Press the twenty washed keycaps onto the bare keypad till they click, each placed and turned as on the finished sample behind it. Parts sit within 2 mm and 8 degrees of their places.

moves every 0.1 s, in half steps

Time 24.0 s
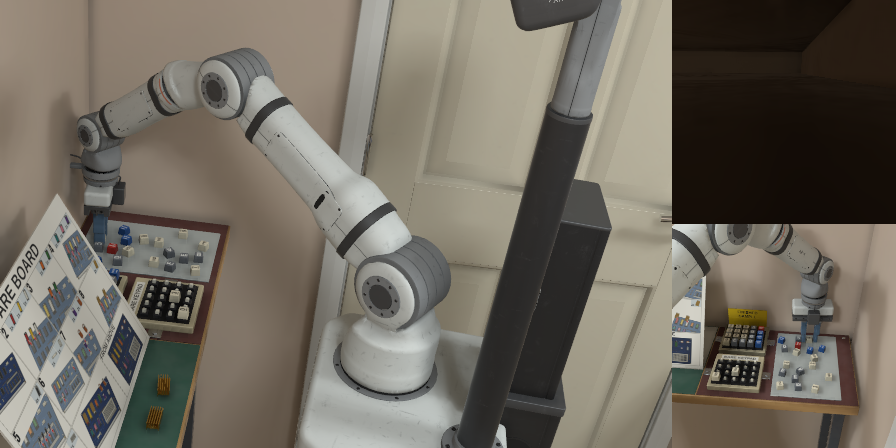C531 R413750617500600500491500600024e476640572

R501502498500500500476
hold
R500500500
hold
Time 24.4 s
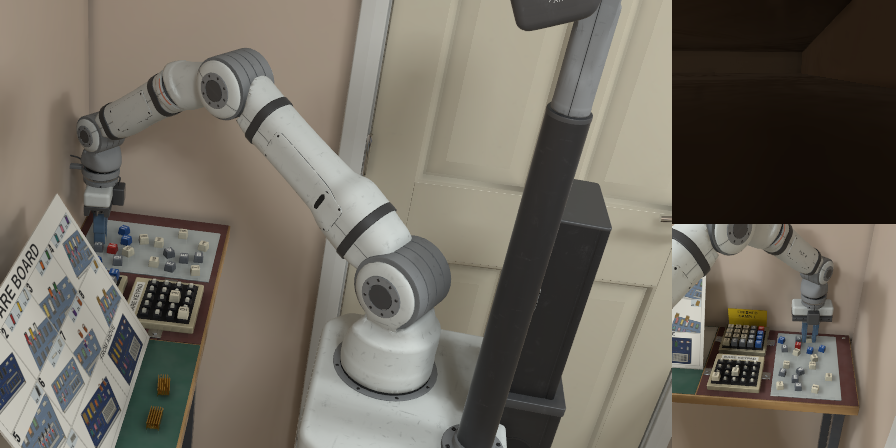C531 R413750617500600500491500600018e476640572

hold
hold
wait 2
R502480501
R503460497500502500500
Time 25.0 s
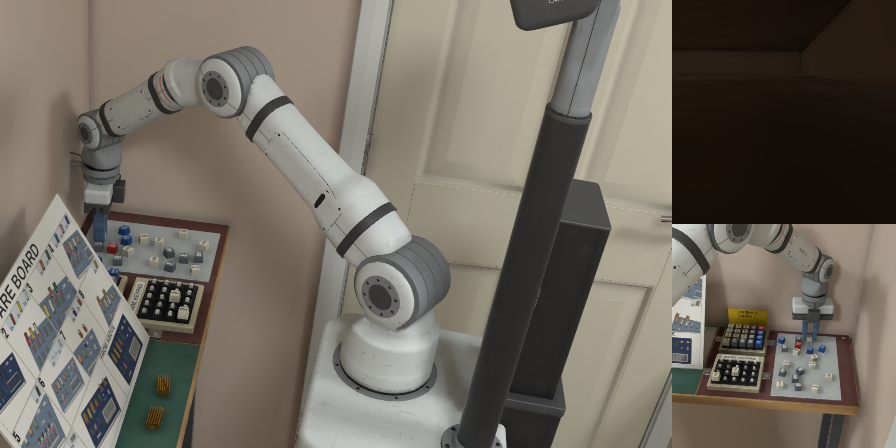C531 R413747617500600500492500600017e476639572

R511448484500512500500
R522452467501526498500
R540466439501550498500
R556484412500572500500
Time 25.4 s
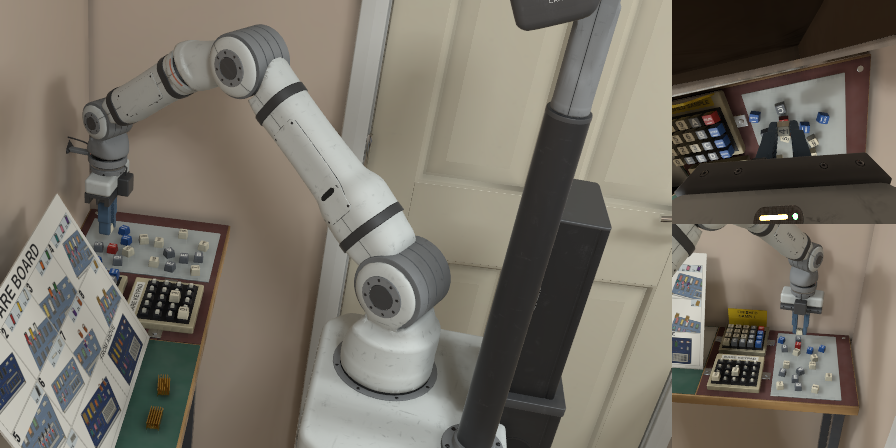C531 R419739607500600500520500598017e481628566

R563494401500580500500
R565498402498580499500
R565502402498580499500
R565502400498582499500
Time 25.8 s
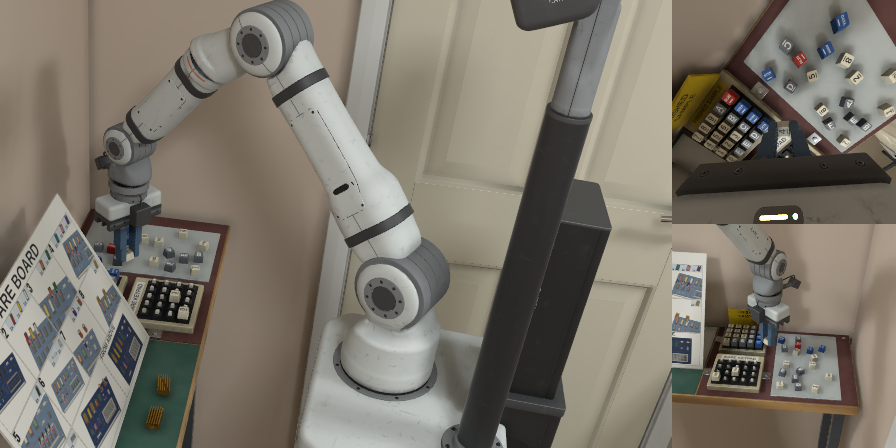C531 R433739586500600501573500569017e489614554

R565500400498582499500
R562498403498580499500
R558500410498574499500
R551502421498564499500
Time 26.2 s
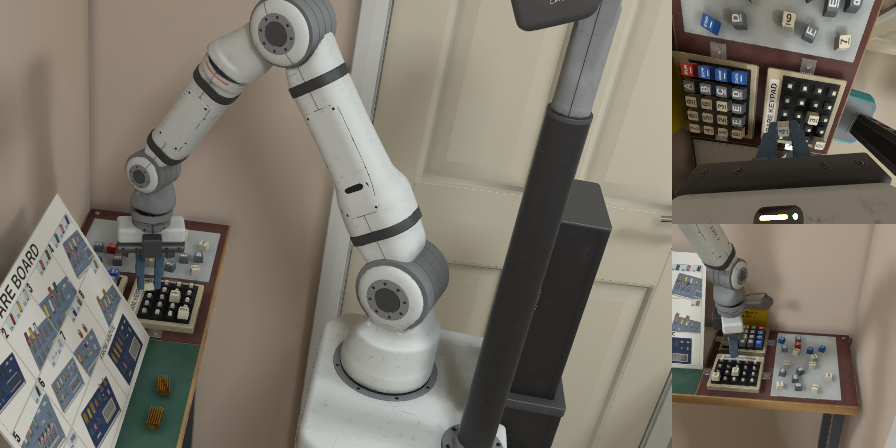C531 R447739565500600500598500518017e496604544

R537508444498546499500
R522512467500530500500
R508510486
R501502496500504500500
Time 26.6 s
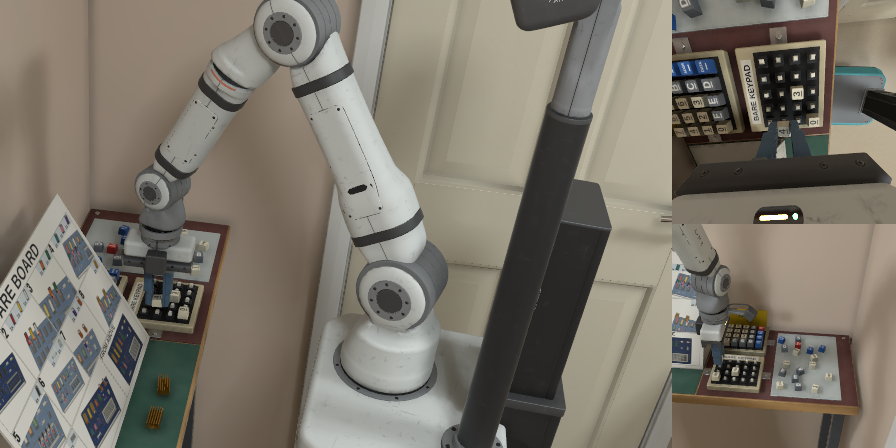C531 R451740559500600500600500499017e497603540

hold
hold
R500510500500502500500
R500520500
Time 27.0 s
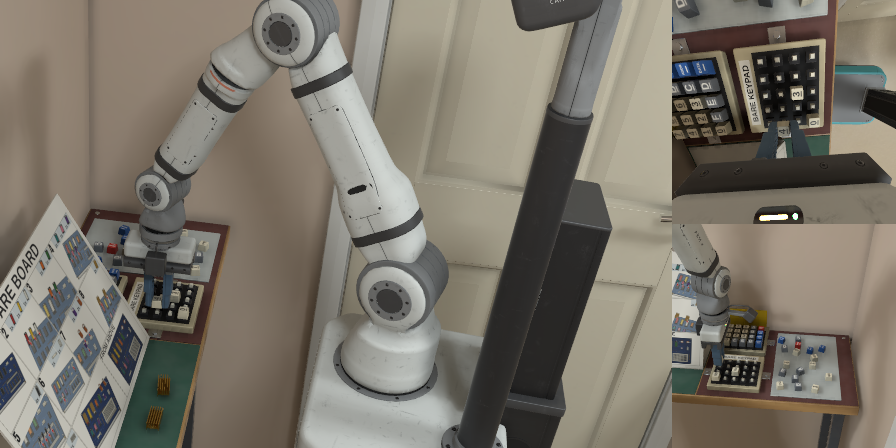C531 R451742559500600500600500497017e497603540

R500520500500502500500
R502516501
R502516501
R500516500
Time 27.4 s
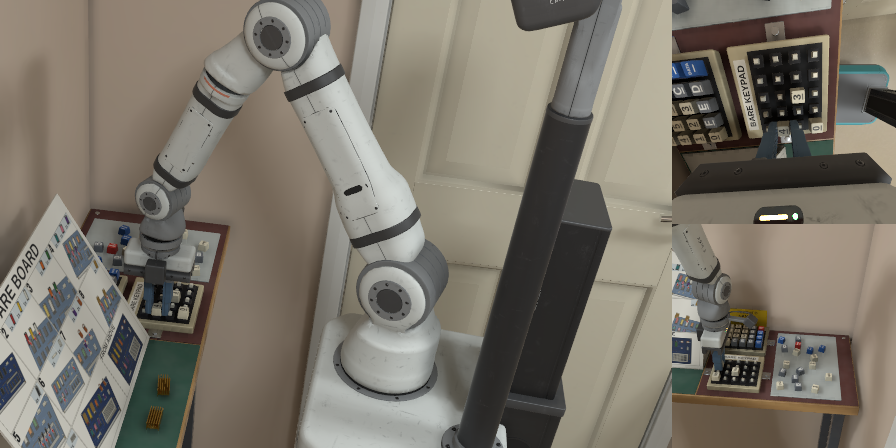C531 R451745559499600500600501497018e494605541

R500514500
R500514500
R500506500
R500498500
